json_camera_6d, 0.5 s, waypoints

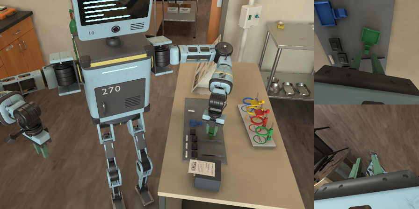R -471 197 1050, -1 80 60, -85 -33 42, 29. L 291 148 1366, -1 80 60, 92 24 -31, 29. Base. Camera 992, -1 -80 -60
{"right": {"position": [-0.471, 0.197, 1.050], "rotation": [-0.533, 0.506, -0.678, -0.846, -0.325, 0.422], "gripper": 0.029}, "left": {"position": [0.291, 0.148, 1.366], "rotation": [0.395, -0.551, 0.735, 0.919, 0.242, -0.313], "gripper": 0.029}, "base": [0.000, 0.000, 0.000]}

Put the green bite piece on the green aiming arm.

{"right": {"position": [-0.471, 0.198, 1.050], "rotation": [-0.533, 0.506, -0.678, -0.846, -0.325, 0.422], "gripper": 0.029}, "left": {"position": [0.290, 0.163, 1.377], "rotation": [0.395, -0.550, 0.736, 0.919, 0.241, -0.313], "gripper": 0.029}, "base": [0.000, 0.000, 0.000]}
